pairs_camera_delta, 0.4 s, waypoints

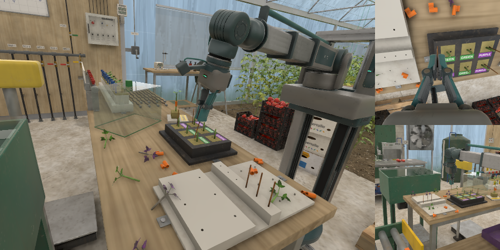R 40 -27 540, -25 87 42, -43 -49 76, 2. Camera 1174, 7 -93 -35

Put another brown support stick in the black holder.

position x=-44 y=-34 z=+96 rotation rx=-2.2 ry=+1.9 rz=-4.8 grip=-2
